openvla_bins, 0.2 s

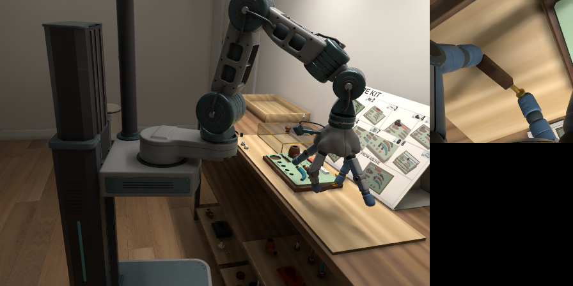R 295 105 845, -6 93 37, 85 -15 50, 64, tips 0 -41 157, 119 0 142, 0 43 158, -119 0 142. Base. Camera 474, 6 -93 -37

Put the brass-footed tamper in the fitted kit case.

120 113 165 132 74 107 78 128 128 128 128 128 128 128 128 128 128 128 128 128 128 128
